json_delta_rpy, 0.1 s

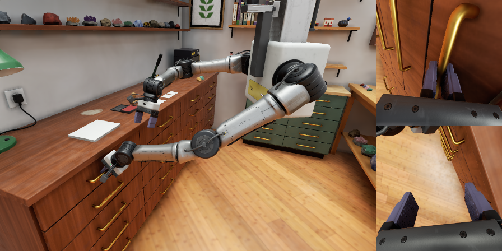R 584 -56 223, 26 29 -92, 75 -67 0, 80. L 748 72 49, 62 -32 -72, 64 -32 70, 12. Base. Camera 481 883 631, -10 -91 -41, -99 10 2

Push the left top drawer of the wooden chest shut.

{"left": {"position": {"x": -0.5, "y": 0.3, "z": -0.3}, "rotation": {"roll": -0.2, "pitch": -0.3, "yaw": -0.1}, "grip": 0.30}}
